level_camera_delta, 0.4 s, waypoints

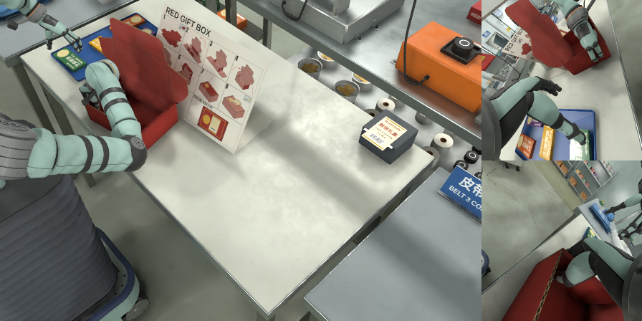R -478 1034 1051, 0 100 0, -75 0 67, 4, tips 10 26 104, 18 41 104, 2 43 104. L -585 937 1220, 0 100 0, -99 0 13, 81, tips 13 11 103, 18 -89 104, 3 -90 105. Base. Camera 1870, -1 78 62, 100 1 0

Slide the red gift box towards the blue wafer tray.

R497500509501513500496t504528488i498488494m503489493 L500500500t500500500i500500500m500500500 B500500500
